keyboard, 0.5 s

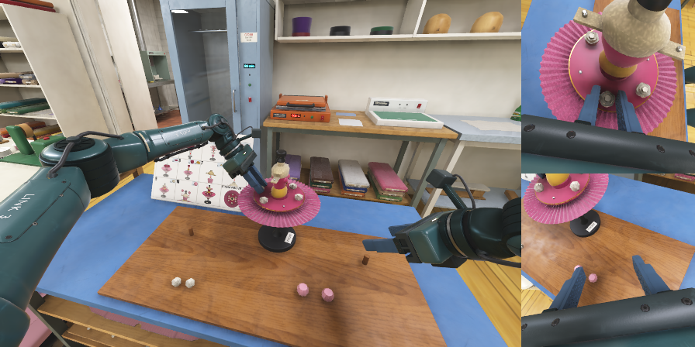R 247 313 299, -33 71 62, 89 0 46, 70. L 1 327 513, 60 78 -18, -29 0 -96, 24. Base. Camera 526, 0 48 87, 100 0 0

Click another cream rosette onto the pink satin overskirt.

L> a12 r21 w2 z8
